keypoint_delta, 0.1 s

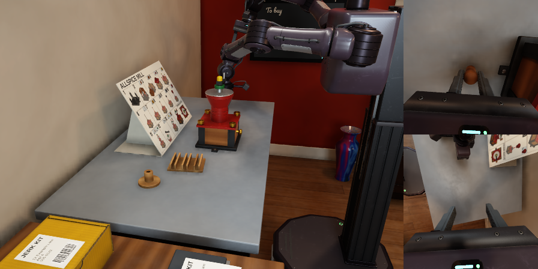R 177 251 1576, -28 95 -14, -94 -24 25, 64. L 99 516 1370, 0 100 0, -23 0 -97, 29. Base. Camera 553, 0 40 92, 100 1 0

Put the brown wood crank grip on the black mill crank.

L499471500507499528494499472 B500500500
